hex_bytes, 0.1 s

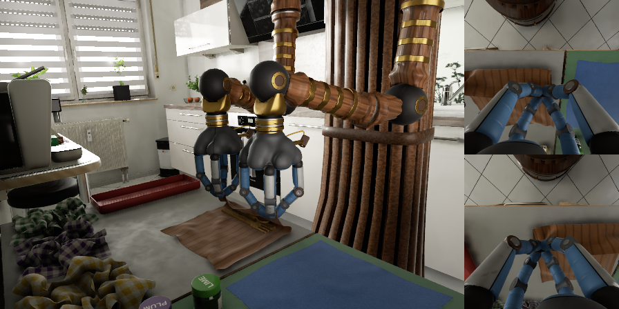R -44 282 816, 0 100 -1, -15 -1 -99, 3, tips 0 -12 175, 11 -2 175, -1 11 176, -12 1 176. L 72 281 659, -1 100 0, 99 1 -15, 6, tips 0 13 174, 11 1 173, -2 -12 174, -12 0 173. Base. Camera 1100, -1 22 98, 100 5 0

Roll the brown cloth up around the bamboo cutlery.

7DE81C830841866801FFF8008008008008008008008008008008008007E67EF8297AE85A801FFF800800800800800800800800800800800800800800800
